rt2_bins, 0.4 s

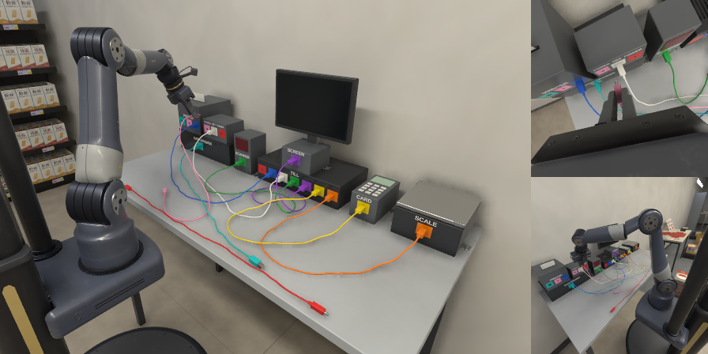R 543 251 219, 46 -6 -89, -12 -99 0, 11. Base. Camera -183 -790 551, 66 61 -44, 67 -74 0

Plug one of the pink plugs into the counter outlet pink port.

0 156 148 128 129 128 148 255 128 128 128
